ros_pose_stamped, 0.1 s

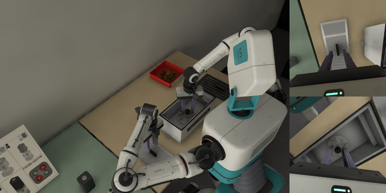R 351 -7 68, -1 0 -100, 59 80 0, 37. L 306 285 71, 0 -1 -100, 12 -99 1, 42. Base. Camera -262 704 1147, 57 -40 -72, -62 -78 -5
right_pose: {position: {x: 0.3507, y: -0.0068, z: 0.0678}, orientation: {x: -0.313, y: -0.950, z: 0.000, w: 0.003}}
right_gripper: {position: 0.0373}
left_pose: {position: {x: 0.3058, y: 0.2848, z: 0.0706}, orientation: {x: 0.998, y: 0.060, z: 0.001, w: 0.003}}
left_gripper: {position: 0.0419}
base: {forward: 0.0000, left: 0.0000, turn_left: 0.000}

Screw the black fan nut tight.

right_pose: {position: {x: 0.3507, y: -0.0068, z: 0.0676}, orientation: {x: -0.092, y: -0.996, z: -0.002, w: 0.000}}
left_pose: {position: {x: 0.3057, y: 0.2848, z: 0.0705}, orientation: {x: 0.998, y: 0.060, z: 0.001, w: 0.003}}
base: {forward: -0.0001, left: 0.0000, turn_left: 0.000}
